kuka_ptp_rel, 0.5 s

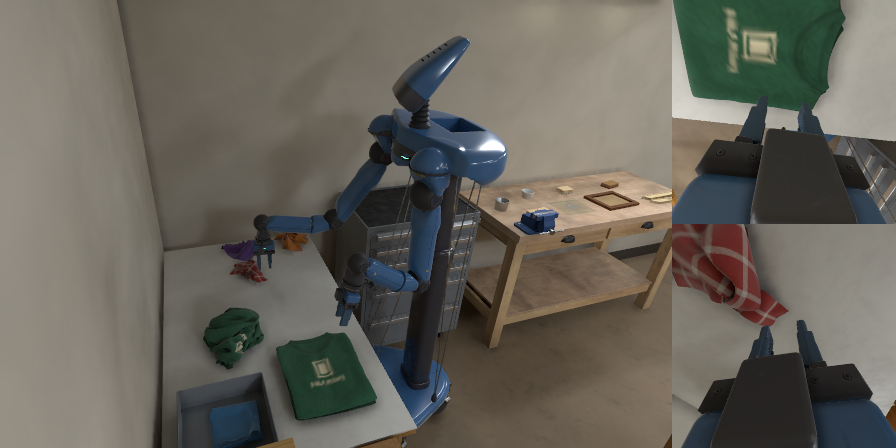R joints 3 28 70 0 -98 89, 600 -242 83, -1 0 -100, -100 3 1, 36. L joints 15 -9 136 0 -113 -15, 382 294 183, 23 6 -97, 0 -100 -6, 45. Torso joints 759. Base. Camera 733 1431 1206, -24 -85 -48, -97 25 3

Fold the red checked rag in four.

R: PTP_REL {A1 -0.04, A2 0.28, A3 -6.31, A4 -0.21, A5 6.31, A6 15.61}
